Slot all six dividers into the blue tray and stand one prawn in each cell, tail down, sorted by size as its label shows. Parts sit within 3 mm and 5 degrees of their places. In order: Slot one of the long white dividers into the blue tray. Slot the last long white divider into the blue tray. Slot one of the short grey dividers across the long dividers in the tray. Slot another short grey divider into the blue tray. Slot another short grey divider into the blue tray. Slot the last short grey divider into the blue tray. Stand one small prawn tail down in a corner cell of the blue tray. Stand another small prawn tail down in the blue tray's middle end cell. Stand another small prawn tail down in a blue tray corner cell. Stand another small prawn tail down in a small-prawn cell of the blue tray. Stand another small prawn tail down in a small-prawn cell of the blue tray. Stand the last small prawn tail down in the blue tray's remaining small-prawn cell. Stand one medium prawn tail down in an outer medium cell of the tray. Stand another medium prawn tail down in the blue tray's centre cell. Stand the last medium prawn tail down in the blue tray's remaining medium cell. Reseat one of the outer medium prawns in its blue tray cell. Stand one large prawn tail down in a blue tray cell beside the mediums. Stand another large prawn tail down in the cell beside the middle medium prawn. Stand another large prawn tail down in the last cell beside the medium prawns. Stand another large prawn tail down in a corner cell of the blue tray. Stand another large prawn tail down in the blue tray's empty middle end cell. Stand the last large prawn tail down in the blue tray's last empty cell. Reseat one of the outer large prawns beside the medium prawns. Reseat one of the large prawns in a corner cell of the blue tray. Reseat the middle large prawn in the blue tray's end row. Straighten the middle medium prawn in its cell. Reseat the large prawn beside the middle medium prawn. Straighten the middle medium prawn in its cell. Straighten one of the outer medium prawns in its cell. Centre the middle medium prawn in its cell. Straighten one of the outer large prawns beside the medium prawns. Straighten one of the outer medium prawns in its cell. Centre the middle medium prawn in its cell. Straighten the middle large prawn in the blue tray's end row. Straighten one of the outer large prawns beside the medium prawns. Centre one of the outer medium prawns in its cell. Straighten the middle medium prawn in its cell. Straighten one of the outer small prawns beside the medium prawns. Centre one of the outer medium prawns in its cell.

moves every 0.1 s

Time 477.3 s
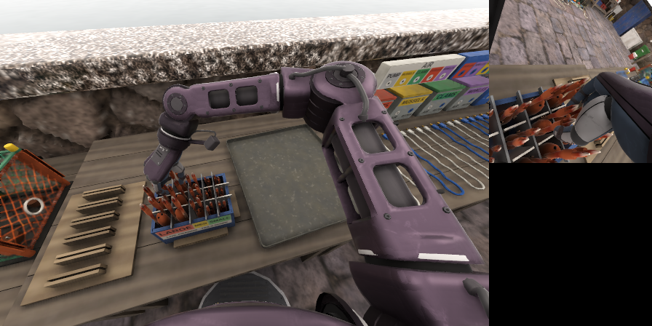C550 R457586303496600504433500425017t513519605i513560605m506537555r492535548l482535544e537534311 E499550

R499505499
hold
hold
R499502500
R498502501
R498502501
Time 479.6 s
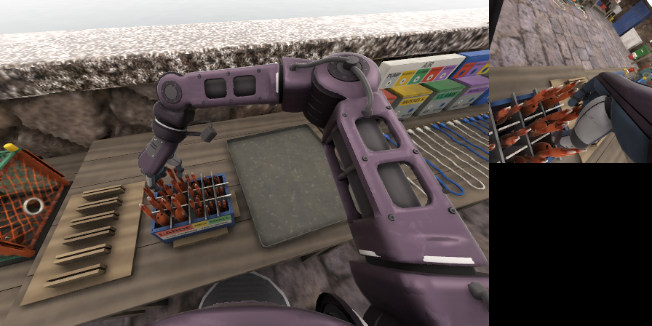C550 R456579303496600505434500425027t513512605i512566605m506536562r492535554l482532549e536530310 E499550

R495473503r500499501
R495483504l500500501
R496492502r500499501
R498498500
hold
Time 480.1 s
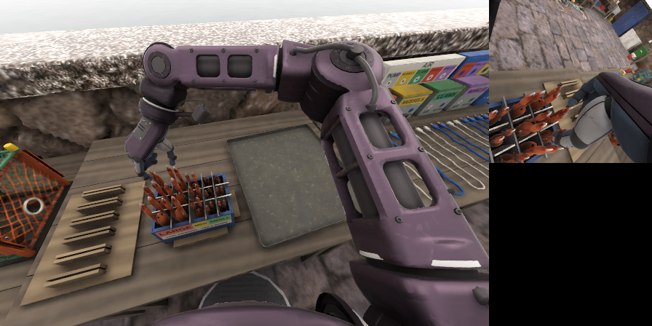C550 R454571305496600504434500425027t513512605i512566605m506536562r492534556l482532550e534527309 E499550

hold
hold
R500504498499497499500
R501510497498493498500
R501517496497490497500
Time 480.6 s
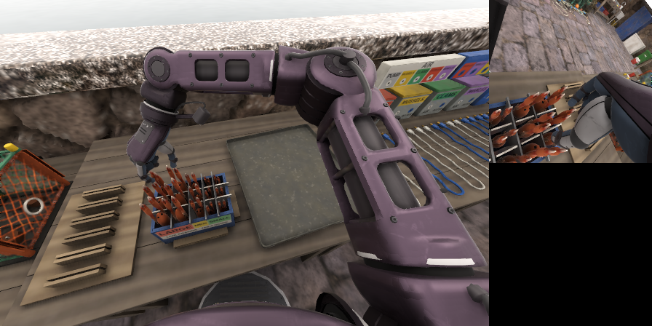C550 R455574304497600502438500421027t513512605i512566605m506536562r492534556l482532550e533529309 E499550

R502521497497489496500
R501523497498492497500e491513502
R500522499e496508501
R500518499e499508502
R500515499e500508502
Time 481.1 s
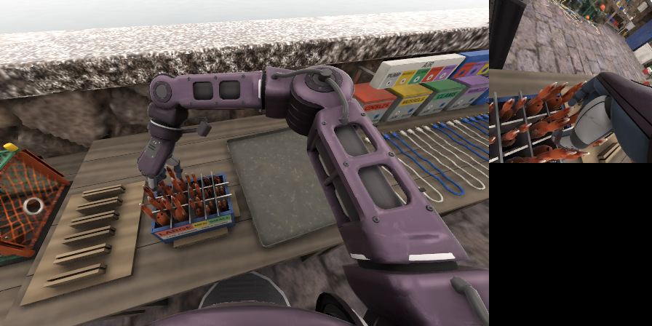C550 R455584304500600500445500416027t513512605i512566605m506536562r492534556l482532550e530535311 E499550

hold
R499504499
hold
R500500498t500505500i500495500
hold
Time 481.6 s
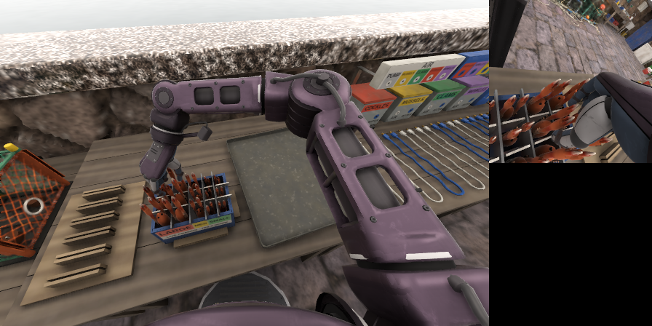C550 R455586303500600500445500416023t513514605i512564605m506536562r492534556l482532550e530537311 E499550

Rt500505500i500495500
Rt500504500i500495500
Rt500504500i500495500
Rt500500499i500499500
Rt500505499i501495499r500500499
Rt500508498i501492498m500500498r500500497l501500498
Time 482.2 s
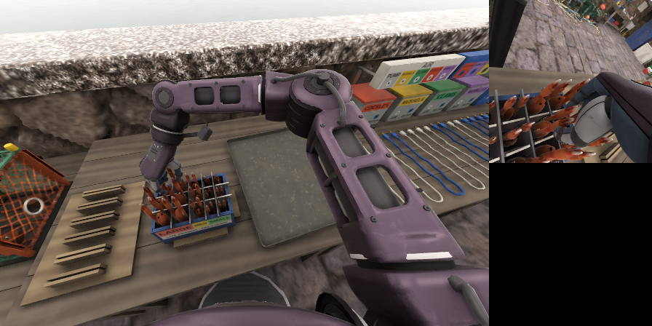C550 R455586303500600500445500416018t513518604i513559605m506536562r492534555l482532550e530537311 E499550

Rm500500497
Rt501508499r500500497l501500498
Rm500500497l500500498
Rr500500498l500500498
Rm500500497r500500498l500500498
hold
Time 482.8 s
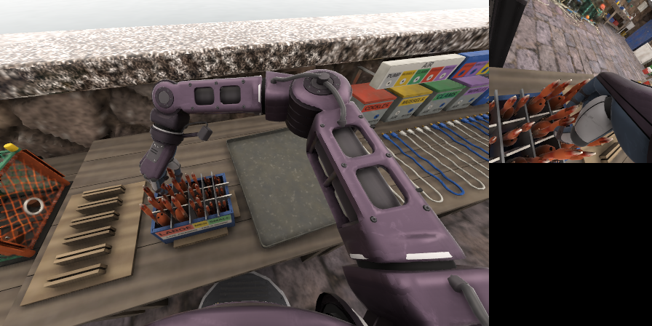C550 R455586303500600500445500416017t513518604i512559605m506536557r492533551l483532546e530537311 E499550

R499498499
R499497499m500501498r500501498l500501499
R500497499
R500497499
hold
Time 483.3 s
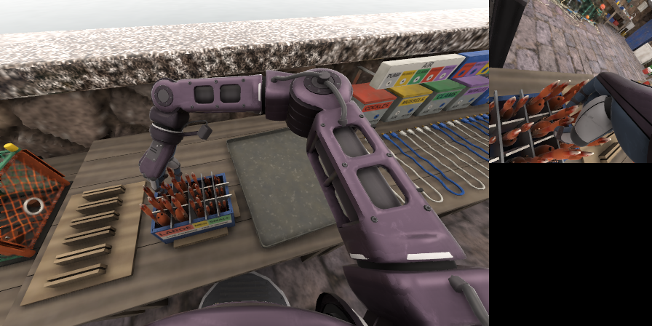C550 R455585304500600500445500416017t513518604i512559605m506537554r492534549l482533545e530536311 E499550

R500498498r499501499l500501499
R501499498
hold
R501500498
R501500498
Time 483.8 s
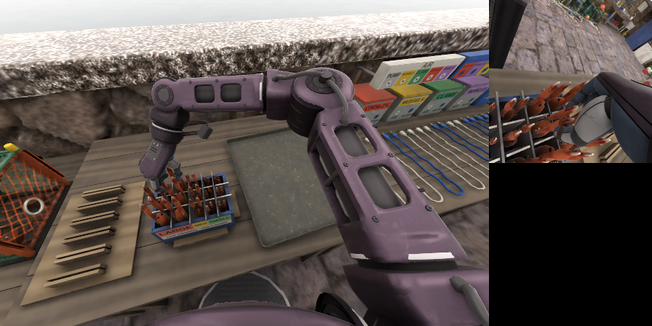C550 R456585303500600500445500416017t513518604i512559605m506537554r491535548l482534544e530536311 E499550

hold
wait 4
R499499499
hold
hold
R499500499
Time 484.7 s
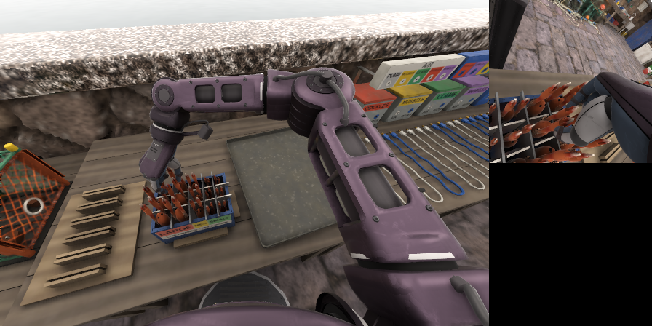C550 R456585303500600500445500416017t513518604i512559605m506537554r491535548l482534544e530536311 E499550

R499501499
R499503499
R500504499
R500504499
R500502499501500499500
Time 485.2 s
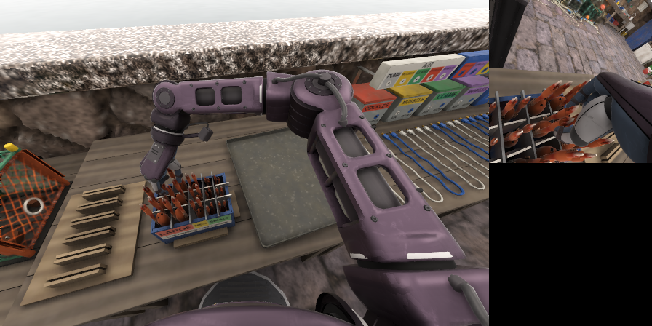C550 R456586303500600500445500416017t513518604i512559605m506537554r491535548l482534544e530537311 E499550

hold
hold
R500501499500500500500
R502501498
R503501498
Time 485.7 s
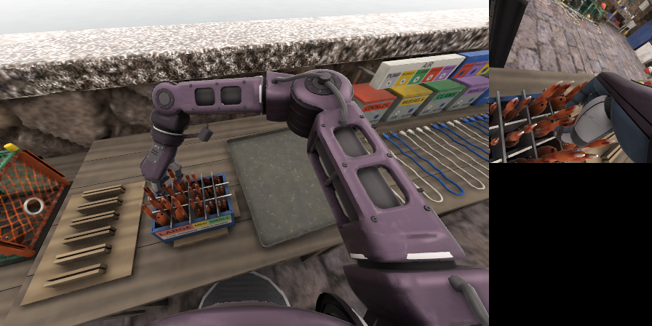C550 R456586303501600500445501416017t513518604i512559605m506537554r491535548l482534544e530537311 E499550

R503501498
hold
hold
hold
Rt500504499i501496499
R499500499t500499500i500499500
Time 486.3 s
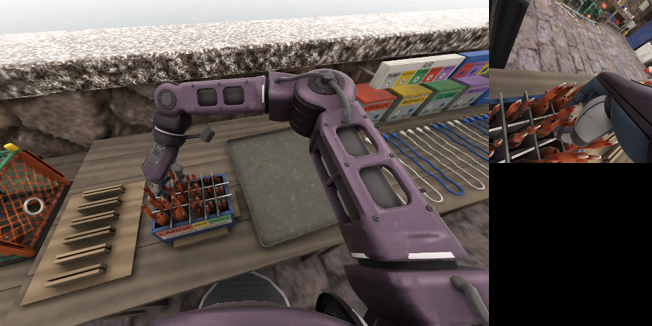C550 R457586303501600500445501416018t513518604i512559605m506537554r491535548l482534544e531537311 E499550

Rt500498500i500502500
Rt500496500i500504500
Rt500495500i500506500m500500502r500500502l500500501
Rt500496500i500505500m500499505l500500503
Rm500500505r500499505l500499502
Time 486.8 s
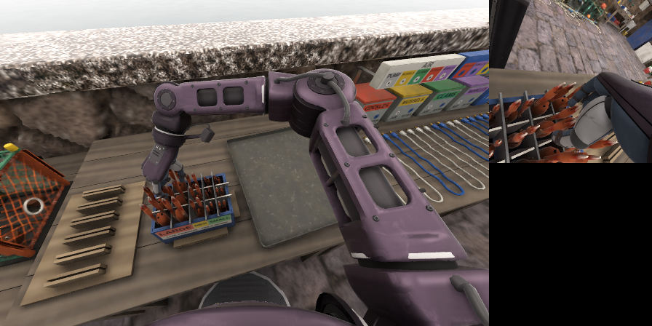C550 R457586302501600500445501416026t513512604i512566605m506537558r491535550l482534546e531537311 E499550

Rm500500505r500500503l501498503
R500496499r500500503l501499503
R500488499m500500502l501499502
R499478500r500500502l500500502
R498469500m500500501e498482495
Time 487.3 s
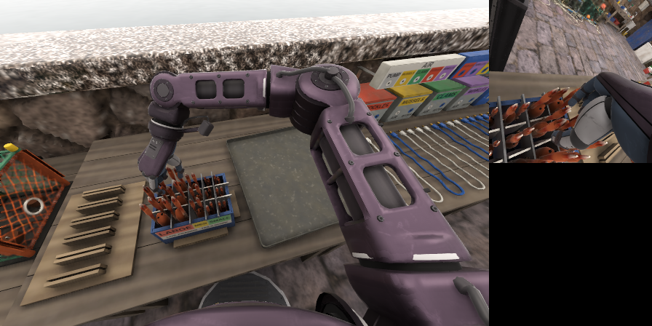C550 R457581303501600500445501416027t513512604i512566605m506537562r491534554l482532549e531535311 E499550

R495468501
R494473502r500499501
R494482502
hold
R498498500
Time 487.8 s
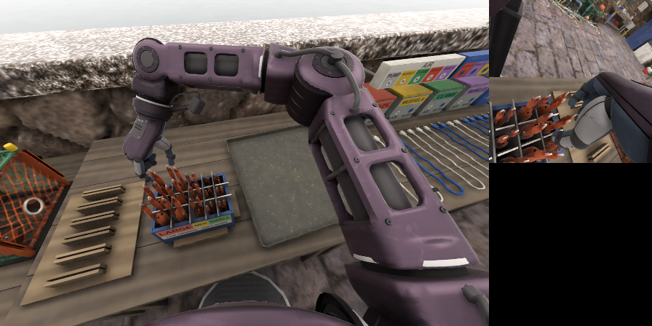C550 R455571304501600500445501416027t513512604i512566605m506537562r491534556l482533550e529529309 E499550

hold
hold
R504501498502503502500t500501500i500499500
R510502496504507504500t500505500i500495500m500500499r500500499
R520505495508513508500t500504500i500497500m499500500r500501500
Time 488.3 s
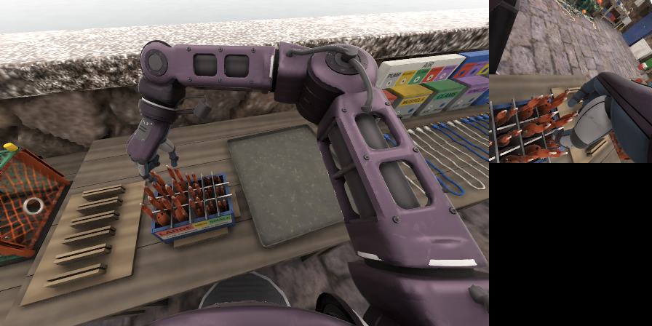C550 R457572303497600504440502420023t513514604i512563605m506537562r491534555l482533550e533528309 E499550

R527507493511518511500t500505500i500496500e557483495
R531508491513521513500t500499500i501500500m500500501r500500501e562477488
R529507490513521513500t500499500e555472481
R522506490510517511500t500499500i500501500
R514504493506510507500
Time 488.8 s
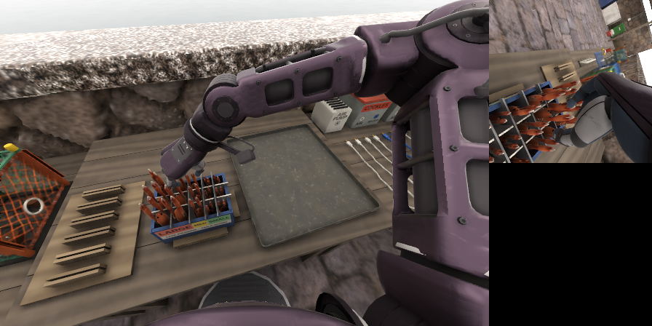C550 R470575301483595527417501444022t513515604i513563605m505537563r492534556l482533550e558518303 E499550

R506502496502505504500
hold
R499500499500500500500
hold
R498500499
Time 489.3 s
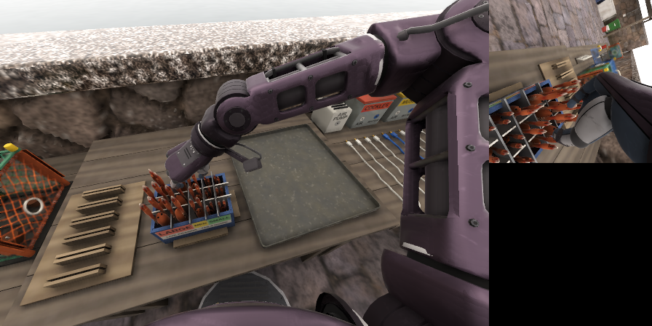C550 R471575300481594529416500446022t513515604i513563605m505537563r492534556l482533550e561516301 E499550

R497504501
R496512503
R495522506
R493530509e488511509
R493532509
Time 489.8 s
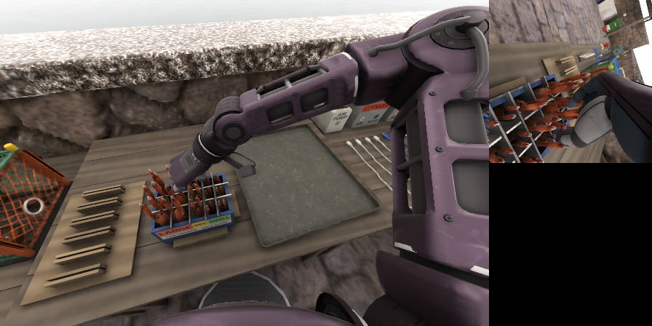C550 R469585303481594528416500445022t513515604i513563605m505537563r492534556l482533550e558519304 E499550

R493528508
R495522506
R496518505
R497513503
hold
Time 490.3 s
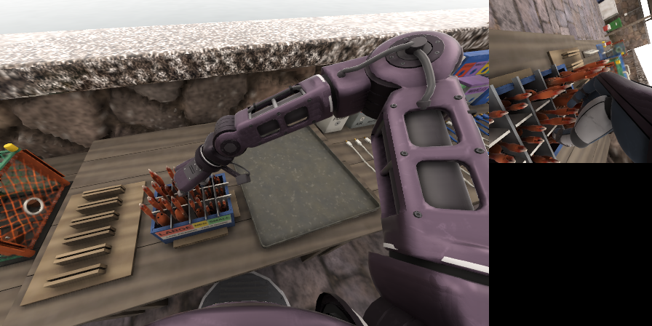C550 R467594306481594528416500445022t513515604i513563605m505537563r492534556l482533550e554525307 E499550

hold
R499500499
Rt500505500i500496500
hold
Rt500505500i500496500
Rt500504500i500496500
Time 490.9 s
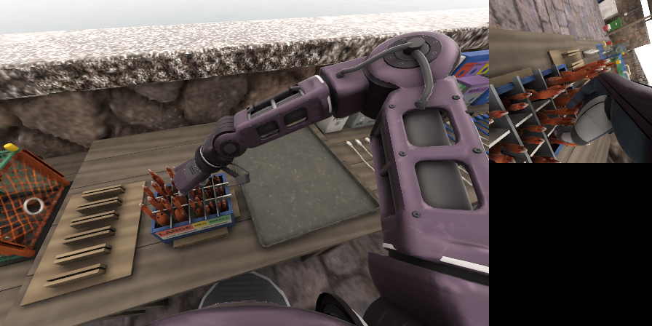C550 R467595306481594528416500445015t513520604i513559605m505537563r492534556l482533550e553525307 E499550

Rt500504500i500496500
Rt500500499i500499500
Rt500504499i500496499m500500499r500500498l500500499
Rm500500497l500501498
Rt500505499r500500497
Rm500500497l501501498
Rm500500497r500500498
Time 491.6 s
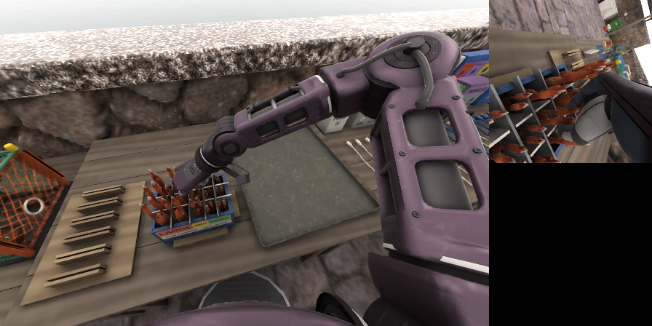C550 R467595306481594528416500445013t513521604i512558605m506537559r492534553l482534548e553525307 E499550

Ri501496499r500501498
hold
hold
R499498499
hold
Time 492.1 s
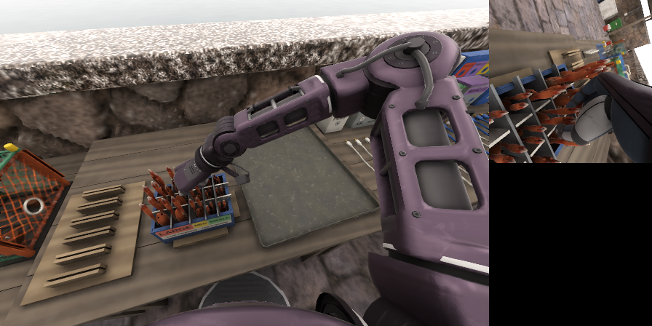C550 R467594306481594528416500445013t513521604i513558605m506537557r492535551l482534547e553525307 E499550

R499497499
R499497499
R499497499
hold
R498499498
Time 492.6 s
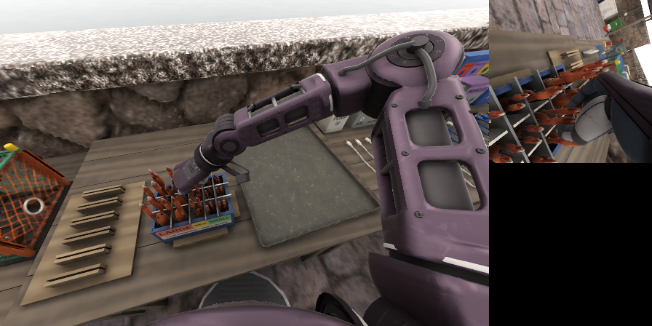C550 R467593306481594528416500445013t513521604i513558605m506537557r492535551l482534547e554525307 E499550

R498500498
hold
hold
R499500499
hold
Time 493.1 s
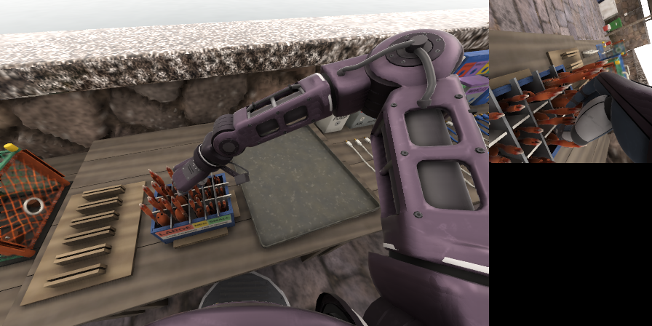C550 R466593305481594528416500445013t513521604i513558605m506537557r492535551l482534547e553524307 E499550

hold
R499499499501500499500
hold
R498501499501500499500
R499502499
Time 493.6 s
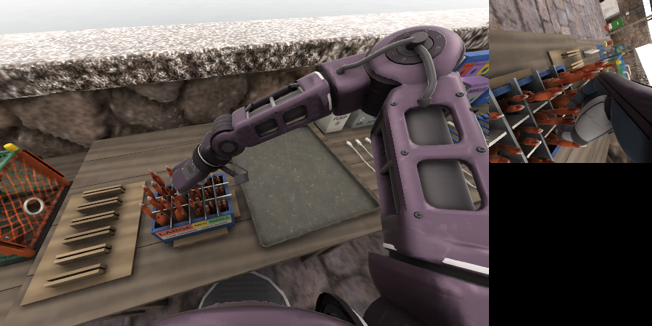C550 R466593305482594529416501445013t513521604i513558605m506537557r492535551l482534547e552524307 E499550

R499503499
R499503499
R499502499
hold
hold
R500498499
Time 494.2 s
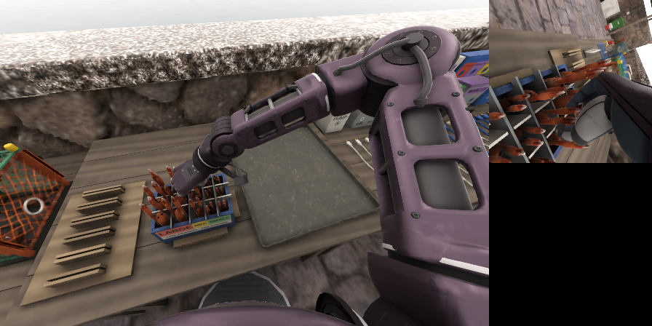C550 R466595305482594529416501446013t513521604i513558605m506537557r492535551l482534547e552524307 E499550

R499497499
R499496499
R499497499
R500498499
hold
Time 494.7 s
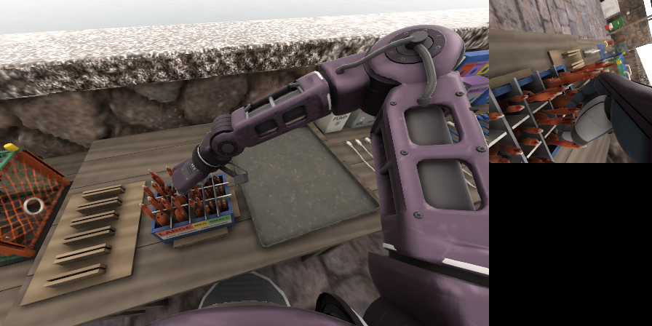C550 R466593305482594529416501445013t513521604i513558605m506537557r492535551l482534547e552523307 E499550

R500499498t501504500r500500499l500500499
hold
R500500499
R499501499
R499503499e496497499
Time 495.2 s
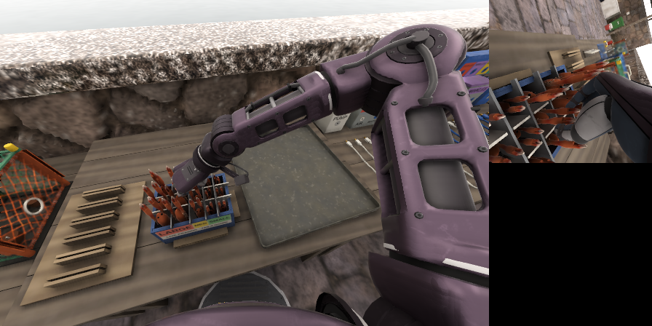C550 R467594305482594529416501445013t513521605i513558605m506537557r492535551l482534546e553523307 E499550

R499504499
hold
R499501499
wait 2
R499499499
R499497499
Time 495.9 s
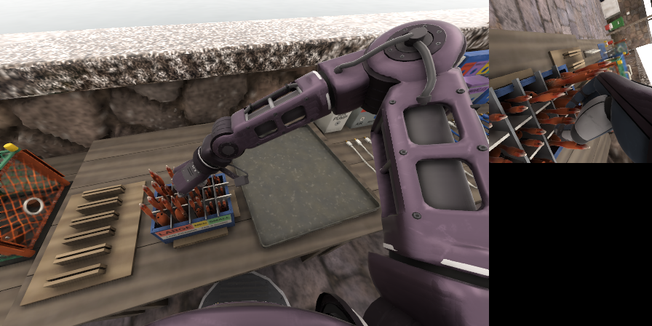C550 R467594305482594529416501445013t513521605i513558605m506537557r492535551l482534546e552522306 E499550

R499496500
R499496500
R499498501
hold
R498500501
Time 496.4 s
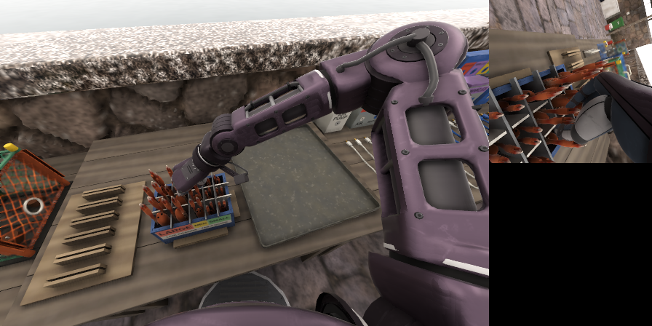C550 R466593306482594529416501445013t513521605i513558605m506537557r492535551l482534546e552523306 E499550

hold
hold
R499501499
R499503499
R499505499
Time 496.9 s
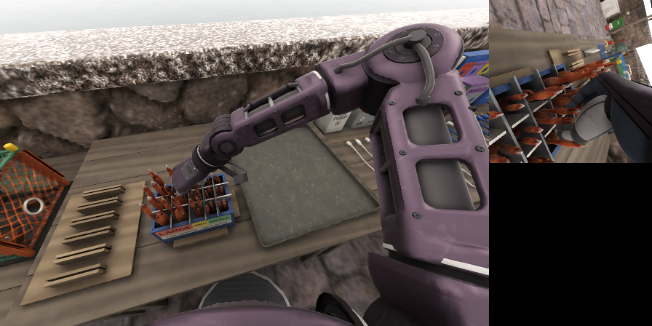C550 R466594306482594529416501445013t513521605i513558605m506537557r492535551l482534546e552523307 E499550

hold
hold
hold
R500500499
R501500498
R501500497
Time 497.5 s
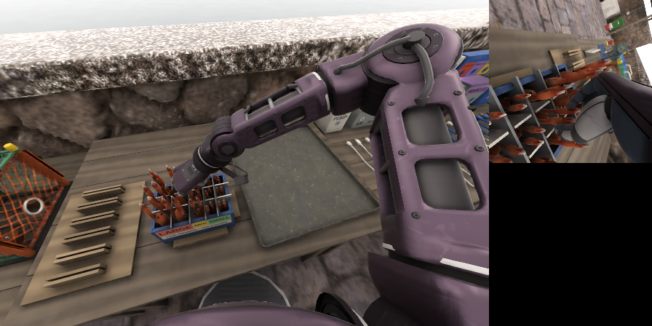C550 R467594305482594529416501446013t513521605i513558605m506537557r492535551l482534546e552523307 E499550

R501500497
hold
hold
hold
hold
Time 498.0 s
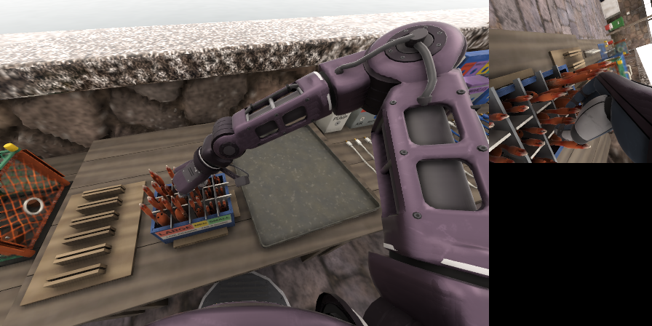C550 R467594305482594530416501445013t513521605i513558605m506537557r492535551l482534546e552523307 E499550

Rt500504499i500497500
R499500499t500501500i500499500
Rt500499500i500501500
Rt500496500i500503500
Rt500496500i500504500
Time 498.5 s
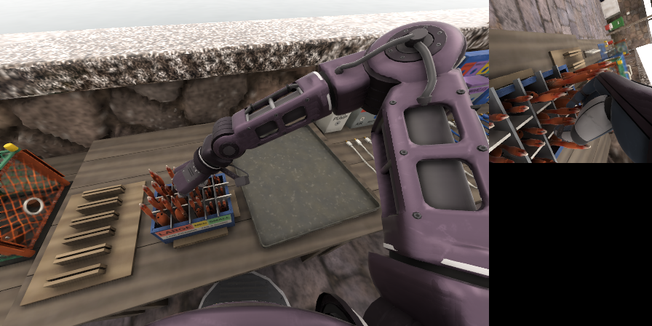C550 R467594305482594529416501445017t513519605i513560605m506537557r492535551l482534546e552523306 E499550

Rt500495500i500502500m500500501r500500501
Rt500497500i500501500m500500503r500500502l500500501
Rm500500504r500500503l500500502
R499499499i500501500r500500502l500500502
R500494497m500500502r500500502
